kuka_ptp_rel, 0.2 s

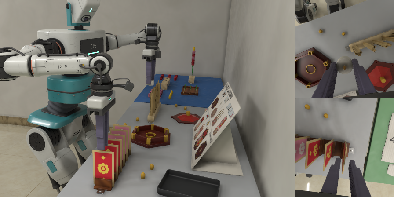R joints 91 72 -87 92 90 -93 10, 451 -449 161, 0 -1 -100, 18 -98 1, 20. L joints 102 44 -85 116 104 -99 73, 384 166 238, -1 1 -100, 0 100 1, 36. Torso joints 315. Base. Camera 869 -1168 559, -33 90 -28, 93 36 3

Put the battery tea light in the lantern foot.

R: PTP_REL {A1 -0.04, A2 -0.01, A3 -0.02, A4 -0.01, A5 -0.01, A6 0.06, A7 0.00}
L: PTP_REL {A1 -1.11, A2 -8.67, A3 -2.05, A4 -6.17, A5 -2.17, A6 2.43, A7 1.97}
L: GRIP(31.4)
